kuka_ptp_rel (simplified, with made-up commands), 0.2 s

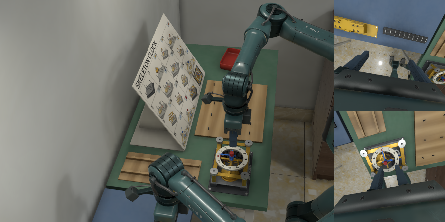R joints 103 23 -98 104 -79 85 -100, 405 -41 140, -1 -1 -100, 1 -100 1, 32. L joints 97 51 -88 85 94 -98 34, 515 307 172, 0 0 -100, 0 -100 0, 110. Torso joints 336. Base. Camera 323 913 1139, 21 -70 -68, -97 -22 -7

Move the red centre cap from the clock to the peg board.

R: PTP_REL {A1 -1.91, A2 -1.76, A3 -1.15, A4 -1.17, A5 -2.04, A6 -1.61, A7 0.55}
R: GRIP(24.4)
